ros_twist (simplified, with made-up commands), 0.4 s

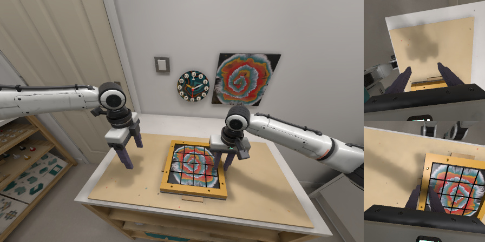R 446 -166 895, 0 0 -100, 12 99 0, 30. L 457 189 962, 0 0 -100, 99 -10 0, 90. Base. Head 0 38. Camera 156 0 1369, 79 0 -61, 0 -100 0

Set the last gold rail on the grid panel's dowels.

right_twist: {linear: {x: 0.000, y: 0.000, z: 0.010}, angular: {x: 0.00, y: 0.00, z: 0.01}}
right_gripper: {position: 0.036}
left_twist: {linear: {x: 0.000, y: 0.000, z: 0.000}, angular: {x: 0.00, y: 0.00, z: 0.00}}
left_gripper: {position: 0.090}
cmd_vel: {linear: {x: 0.000, y: 0.000}, angular: {z: 0.000}}
head: {pan: 0.00, tilt: 0.00}
